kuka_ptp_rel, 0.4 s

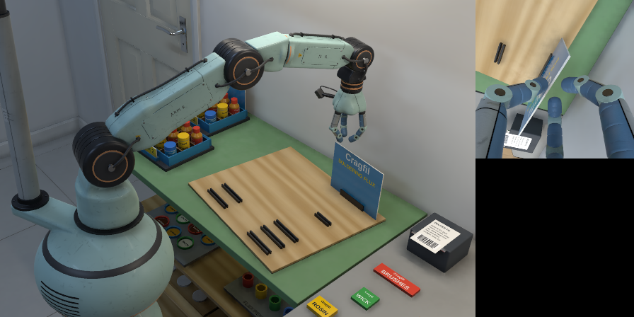R joints 35 57 43 2 77 -5, 562 -394 209, 0 0 -100, 86 -50 0, 19, tips 0 -18 147, 15 9 146, -15 9 146. Torso joints 323. Base. Camera -823 -794 1064, 73 40 -55, 48 -88 0

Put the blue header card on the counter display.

PTP_REL {A1 0.54, A2 1.04, A3 -1.33, A4 0.03, A5 0.08, A6 -1.17}
GRIP(19.9)
